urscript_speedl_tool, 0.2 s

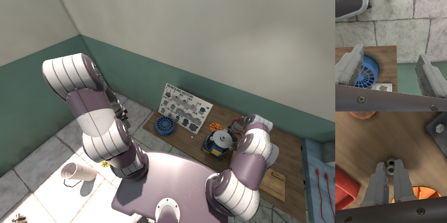R 512 885 371, 0 100 0, -89 0 -46, 14. L -274 616 346, 0 100 0, -72 0 69, 80. Base. Camera 914, 0 82 57, 100 0 0

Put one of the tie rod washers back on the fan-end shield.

speedl(in_tool([-0.135, 0.005, -0.099, 0.00, 0.00, 0.00]), a=5) # right
rq_move(233) # right
speedl(in_tool([0.000, 0.000, 0.000, 0.00, 0.00, 0.00]), a=5) # left
rq_move(38) # left
set_base([0.000, 0.000, 0.00])
